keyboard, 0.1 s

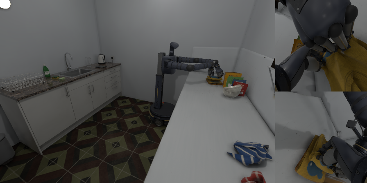R 1040 546 1723, 30 95 -9, 28 0 96, 2, tips 16 32 124, 21 49 125, 4 49 127, -12 44 121, -28 49 110. L 1149 546 1688, 37 92 -12, 29 0 96, 0, tips 21 -40 124, 22 -56 127, 7 -51 126, -12 -47 122, -27 -49 110. Base. Camera 1525, -1 41 91, 100 1 0

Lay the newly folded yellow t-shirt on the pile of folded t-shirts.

R> a1 f4 s3 x2 L> a1 f3 s4 l1
